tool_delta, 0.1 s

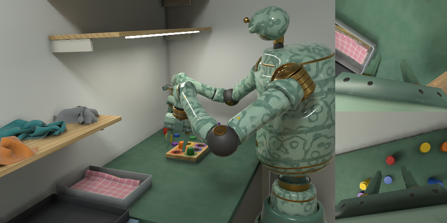R -8 468 1811, -29 95 12, 42 1 91, 51. L 8 429 1180, -21 98 2, 97 21 -12, 51. Base. Camera 579, -1 24 97, 100 5 0

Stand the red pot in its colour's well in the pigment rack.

R504507501499500501500 L500500500 B500500500
